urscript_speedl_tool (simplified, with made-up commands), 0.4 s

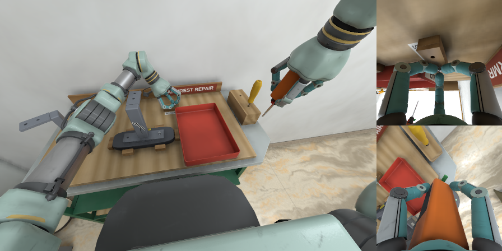R 265 217 309, 4 96 28, 49 22 -84, 41, tips 0 -28 145, 28 16 146, -23 12 146. L -68 422 516, 52 85 -5, -34 26 90, 10, tips 0 13 131, 11 -6 131, -12 -6 133. Base. Head -8 48. Camera 1316, 0 75 67, 100 0 0

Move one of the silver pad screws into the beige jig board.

right: speedl(in_tool([0.000, 0.000, 0.000, 0.00, 0.00, 0.00]), a=5)
right: rq_move(208)
right: set_thumb([0.000, 0.000, 0.000])
right: set_index([0.000, 0.000, 0.000])
right: set_middle([0.000, 0.000, 0.000])
left: speedl(in_tool([0.000, -0.001, -0.001, 0.00, 0.00, 0.00]), a=5)
left: rq_move(219)
left: set_thumb([0.000, 0.006, 0.001])
left: set_index([0.005, -0.004, 0.001])
left: set_middle([0.000, 0.000, 0.000])
set_base([0.000, 0.000, 0.000])
set_head([0.00, 0.00])
